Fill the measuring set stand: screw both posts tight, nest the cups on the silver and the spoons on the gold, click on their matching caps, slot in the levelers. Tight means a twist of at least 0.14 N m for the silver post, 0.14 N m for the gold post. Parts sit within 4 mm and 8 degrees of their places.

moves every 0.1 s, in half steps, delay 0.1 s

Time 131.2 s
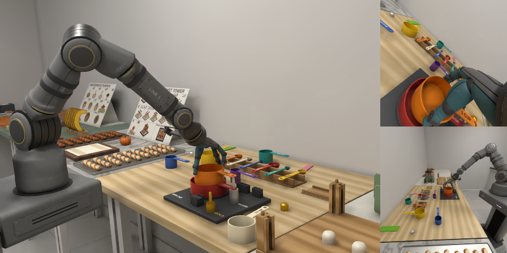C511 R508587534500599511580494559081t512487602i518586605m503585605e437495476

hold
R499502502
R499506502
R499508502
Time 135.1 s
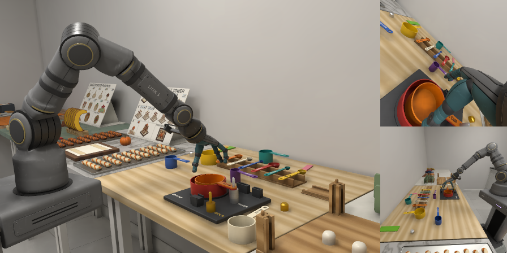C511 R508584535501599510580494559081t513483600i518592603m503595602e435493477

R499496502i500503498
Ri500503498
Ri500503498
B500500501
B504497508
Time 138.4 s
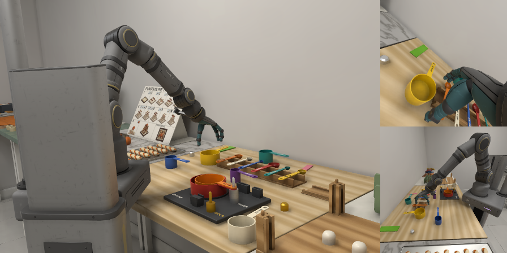C511 R511587620500600505590497543078t513497604i517585604m503589604e439494567

R504518534494582498500
R502522537494582498500
R501526531496570499500i500501500
R500526526497554500500
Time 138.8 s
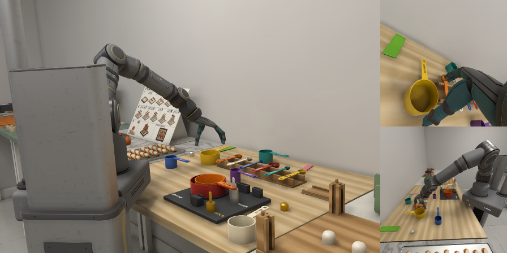C511 R512591626502600501600498493081t513487602i518591603m503592604e431510581

R501518516497534500500
R501510508
hold
hold
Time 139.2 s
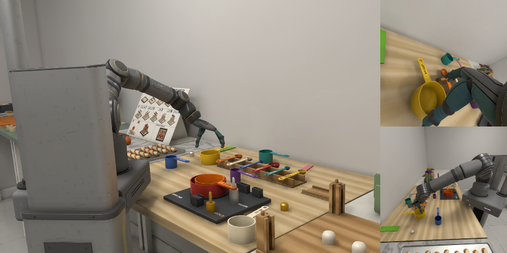C511 R512594629502600499596498473081t512487602i518592603m503592604e432516584

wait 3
R503500500
hold
hold
R502500501
hold
hold
R499510494
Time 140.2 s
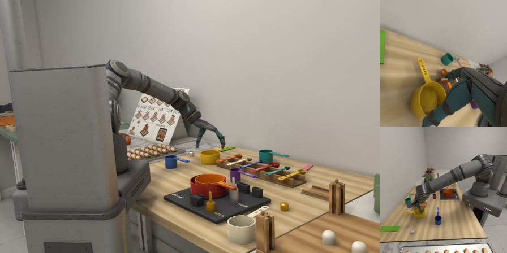C511 R512594629502600499596498474081t512487602i518592603m503592604e432517584

R499522492502500501500
R498530493
R500530497
R500526500
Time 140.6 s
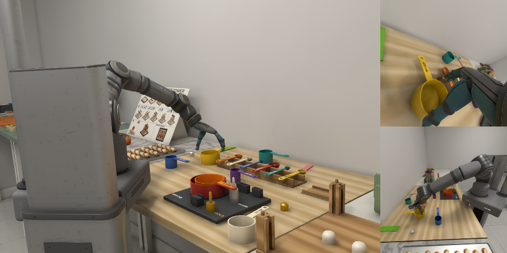C511 R512598628501600500596498474081t512487602i518592603m503592604e432518585

R502518501
hold
R501502498
hold
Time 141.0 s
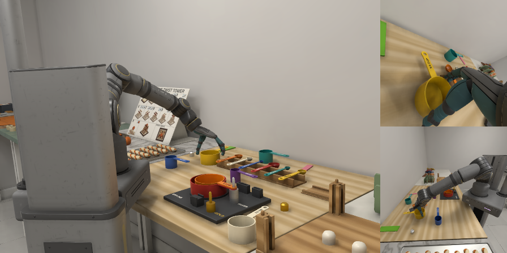C511 R512601628501600500596499474081t512487602i518592603m503592604e433520585

Rt500505502i500495502m500495501
R500500500
Rm500496501
Rt500503501i500498501m500496501
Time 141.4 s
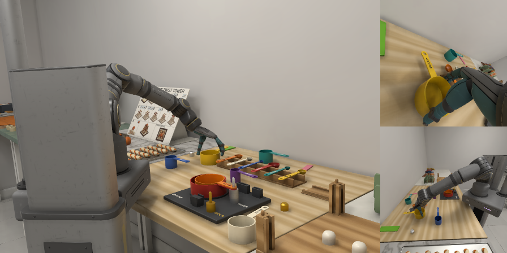C511 R512601628501600500596499474081t513491604i518587605m503588605e433520585

Ri500495501m500494501
Ri500493500
Rt500505500i500495500m500495500
Rt500501500i500502500m500496500
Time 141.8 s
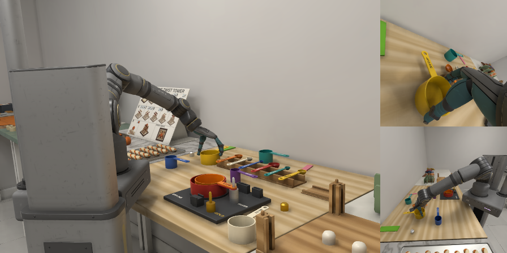C511 R512601628501600500596499474077t513492604i518582605m503582606e433520585

Rm500500499
Rt500506502i500494501m500499500
Rt500513503i500489501m500497500
Rt500517503i500488501m500495501
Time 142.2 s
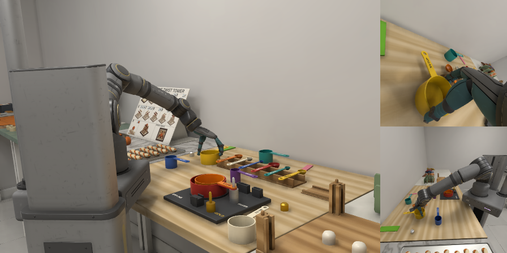C511 R512601628501600500596499474076t513493604i518582606m503582605e433520585

Rm500495500
hold
hold
R501492498t501515502
R501482498
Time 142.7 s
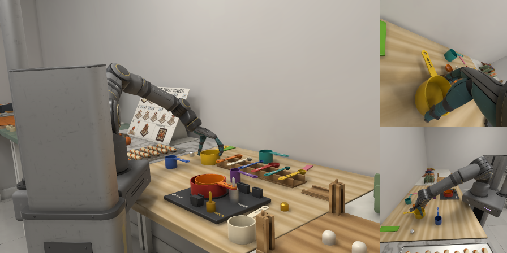C511 R512601628501600500596499474074t512495605i518582605m503582605e433519585

R500466500
R502456501
R502450501
R500454500
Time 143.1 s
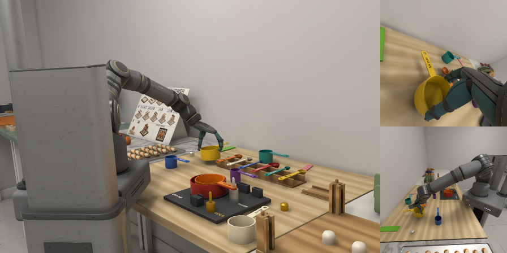C511 R512594628501600500596499474073t513495605i518582606m503581605e432516584

R500468500
hold
hold
hold
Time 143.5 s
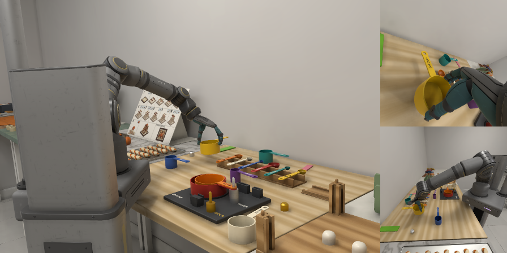C511 R512590628501600500596499474073t513495605i518582606m503581605e432514583

R500490477500508500500
R500480454500518500500
R498470428500528500500
R496464411502538501500
R494462390502552501500
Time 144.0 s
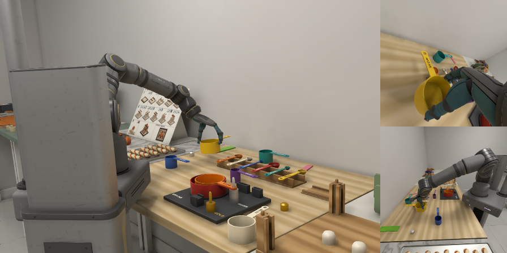C511 R512586619502600500593499462073t513495605i518582606m503581605e429508580

R494462377502562501500
R493466371500570500500
R493472371499574502500
R494480374500576503500
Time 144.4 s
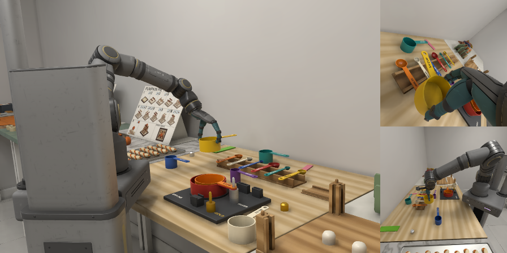C511 R510580597502600501571500430073t513495605i518582606m503581605e427503576

R494486377502576501500
R496490378502576501500
R496496378500576500500
R495502375500576500500
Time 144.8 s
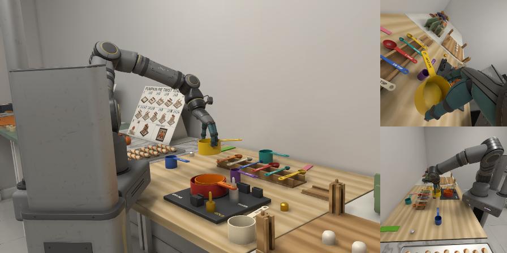C511 R509577574501600502530502405073t513495605i518582606m503581605e430501574

R493510371500576500500
R494514374502570501500
R495518380500562500500t500513502i499489501m501495501
R494520397500548500500
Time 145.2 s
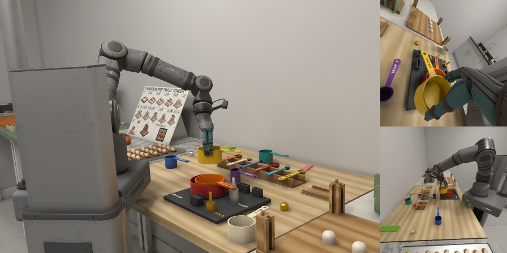C511 R509579551502600503484503401073t513495605i518581606m503581605e438501574

R495520415500536500500
R498516438500524500500
R499512456500516500500
R498506476
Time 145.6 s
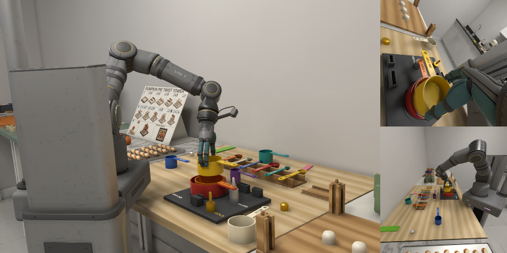C511 R508583536503600502463503407073t513495605i518581606m504580606e445502574

R500502490498504499500
hold
hold
hold
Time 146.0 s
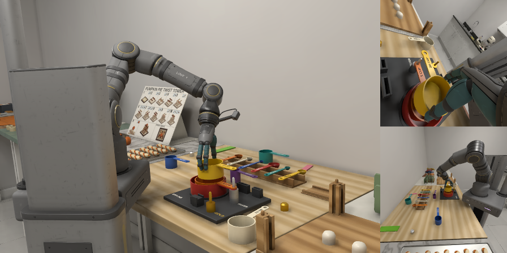C511 R508583533503600502460503408073t513495605i518581606m504580606e445502574

R497502500502498504500
R494504501504498505500
R494508501504498505500
R497508500
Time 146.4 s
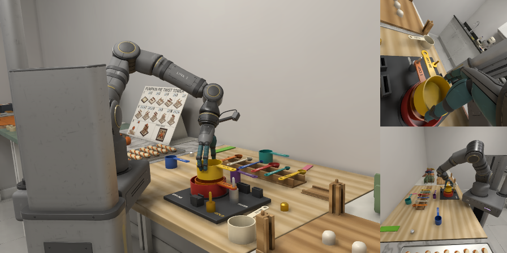C511 R507584533501600503461503408073t513495605i518581606m504580606e446502573

R500510500
R502510501
R503512500
R504512498
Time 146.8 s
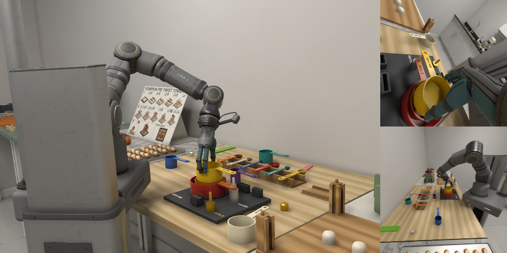C511 R507586533500600504461503408073t513495605i518581606m504580606e447503574

R502510497
R501506498
hold
hold
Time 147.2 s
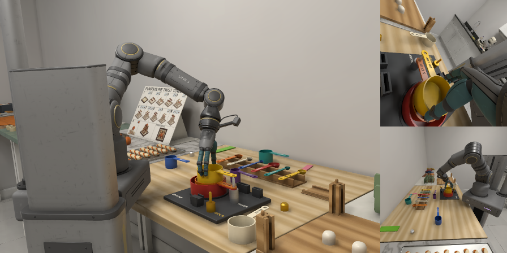C511 R507588533501600504461504408073t513495605i518581606m504580606e448503574

Rt501513502i498490501
hold
hold
R500502503
R500506503
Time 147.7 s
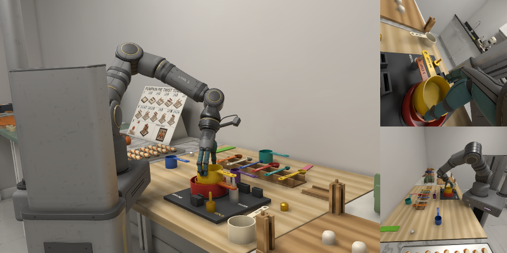C511 R507588533501600504461504408074t513495605i517581605m503580606e448503574

R502510501
R500510500
hold
hold
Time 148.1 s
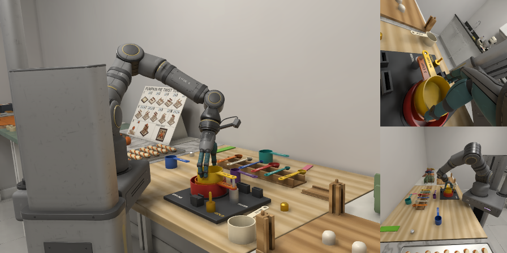C511 R507589533501600504461504408074t513495605i517581605m503580606e448504575

R500500500
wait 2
R500504500500500503500
R500508500500498503500
R500512500
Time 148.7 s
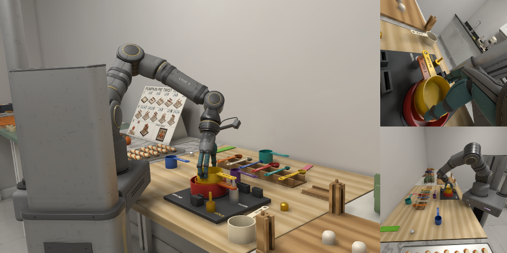C511 R507590533500600504461503408074t513494605i517581606m503580606e449505575

R500510500
R500508500
R502508501t499510502i500492501m500497500
Rt500503501i500497501m500499500
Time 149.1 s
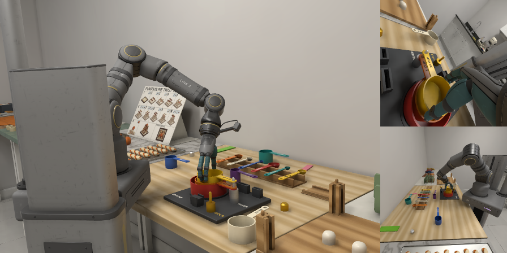C511 R507592533499600504462503408074t513494605i517581606m503580606e450505575

Rt500499500i500501500m500501500
Ri500501500m500502500
Rt500499500i500502500m500502500
Rt500499500i500502500m500503500
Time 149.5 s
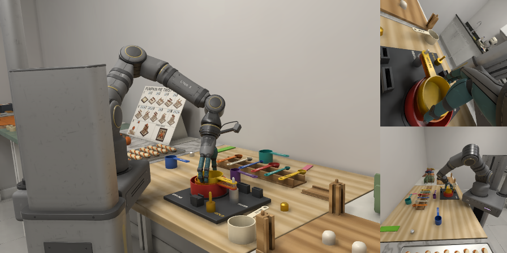C511 R507593533499600504462503408077t513492604i517583605m503582606e450506575

Rt500498499i500503500m500503500
Rt500499500i500503500m500504500
R500498500
R500492500m500502499
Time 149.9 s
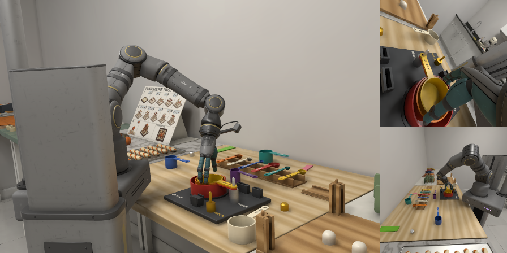C511 R507593533499600504462503408081t513491604i518586605m503586606e450505575

R500482500t500498499i500504499m500504499
R500472500
R500464500
R500462500t500499500
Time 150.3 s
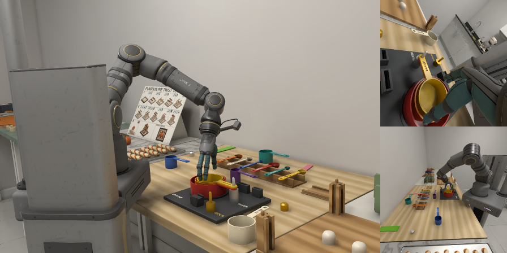C511 R507589533499600504462503408081t513490603i518589604m503589605e448503574

R500464500
R500476503
hold
hold
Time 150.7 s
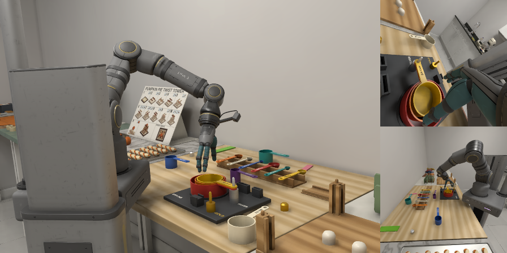C511 R507583533499600504462503408081t513489603i518589604m503590605e446501573

hold
R521492489499490502500t500503501i500498501m500497500
R544482473499478502500t500502501i500499500m500499500
R567476453498458499500t500507502i500496502m500498501
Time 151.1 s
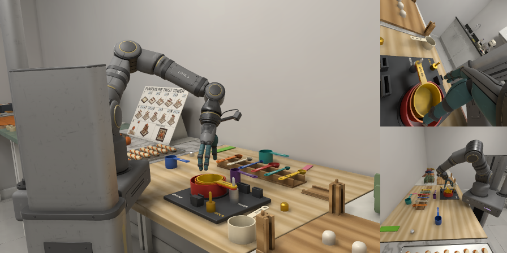C511 R511582531498600503467503406081t513491604i518588605m503588605e448501572

R575478436498442499500t500502501i500497501m500497500
R573484415498424499500t500505501i500497501m500496500
R565492399498414499500t500499500i501500500m500499500
R550504382498406496500i500501500m501500500
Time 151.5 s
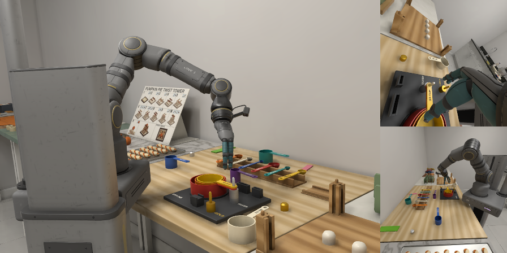C511 R524579517497600502510503401078t513495605i518585606m503585605e454497566

R534514374498406496500
R516524381498416496500
R503528391500430497500
R496530404500442497500
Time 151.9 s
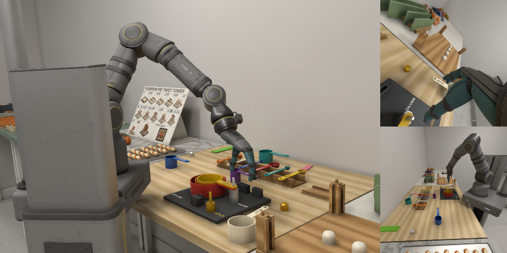C511 R528583495497600501559502420080t513493604i518586605m504586605e459487547

R494526417500456497500m499500500
R491522430498466496500
R489520439500472497500
R488520440500474497500
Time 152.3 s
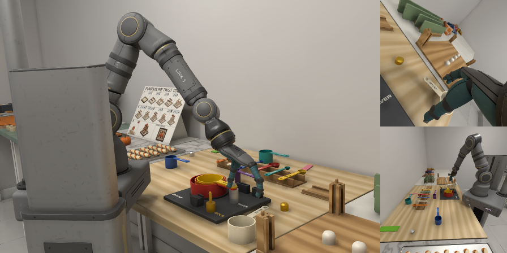C511 R527588481498600500577501437080t513493604i518586605m503586605e462484527

R486522436501476498500
R483524434501478498500
R485520441501482498500
R489516456500488497500
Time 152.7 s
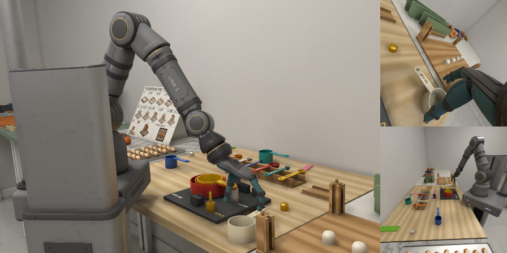C511 R525592469499600500586501449080t513493604i518586605m503586605e459485508

R494510475
R496506492500498500500
hold
hold
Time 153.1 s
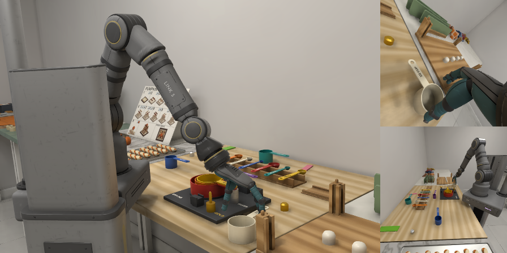C511 R524594466499600499587500451080t513493604i518586605m503586605e458486503

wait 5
R499500504
hold
hold
hold
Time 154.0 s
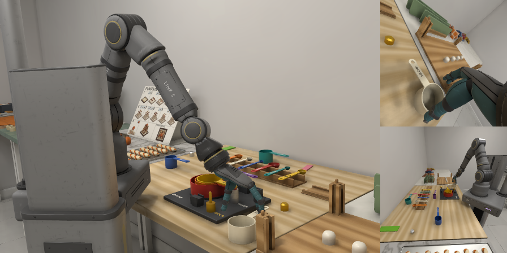C511 R524594466499600500587500451080t513493604i518586605m503586605e458486504

R500510497501498498500
R500522497
R500528497
R500528500e527514501
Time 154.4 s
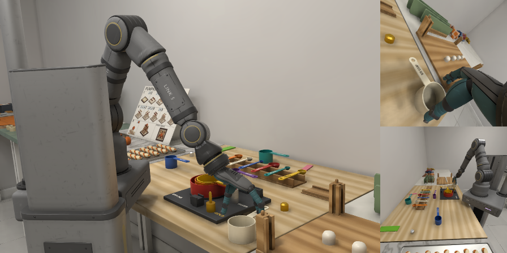C511 R523597465500600500588500452080t513493604i518586605m503586605e460487502

R502522501
R500518503
hold
hold
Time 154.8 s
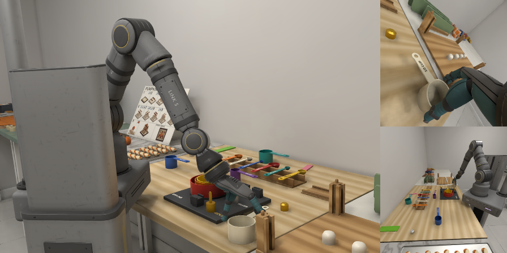C511 R524601465500600500588500452080t513493604i518586605m503586605e464489502

hold
Rt500503500i500498500m500497500
Rt500505500i500496500m500495500
Rt500505500i500496500
Rt500504500i500496500m500495500
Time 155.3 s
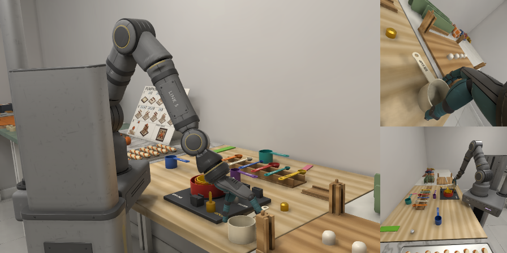C511 R524601465500600500588500452072t513498605i517582605m503582605e464489502

Rt500505500i500496500m500495500
Ri500496500m500495500
Rt500505500i500496500m500495500
Rt500505500i500496500m500495500
Rt499500500i500501500m501500500
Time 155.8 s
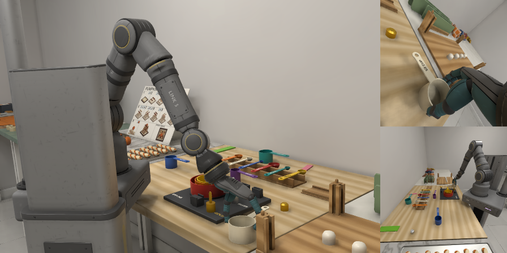C511 R524601465500600500588500452062t513502604i517577605m503576605e464489502

Rt499505500i500498500m500499500
Rt500511500i500495500m500497499
Rt501514500i500492500m500496499
hold
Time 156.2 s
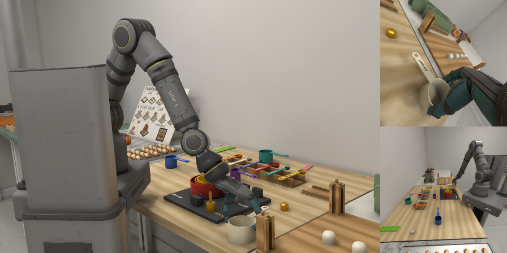C511 R524601465500600500588500452060t513503604i518576605m503576605e464489502

Rt501514500i500491500m500494500
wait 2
R500492500
R500482500
R499466502
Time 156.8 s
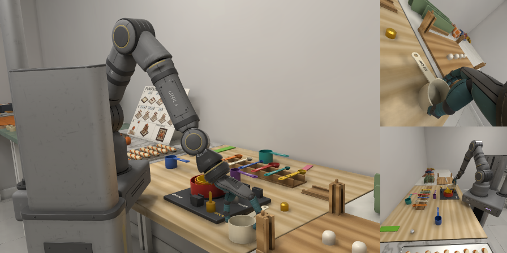C511 R524599465500600500588500452060t513503605i518576605m503575605e463489502

R500456503
R500450503
R500454500
R499468502
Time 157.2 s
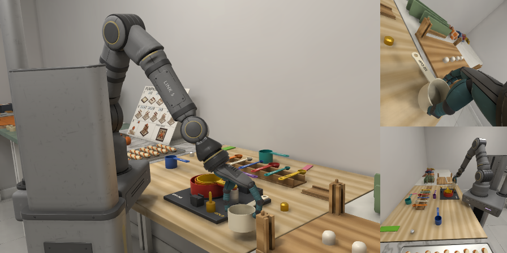C511 R524591465500600500588500452060t513503605i518576605m503575605e456485502

hold
R500496503
hold
hold
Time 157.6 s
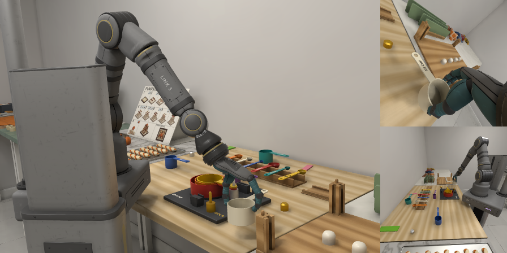C511 R523589465500600500588500452060t513503605i518576605m503575605e454484502

R500476510500502500500
R498452519500508500500
R493442535500518500500
R491444548500526500500
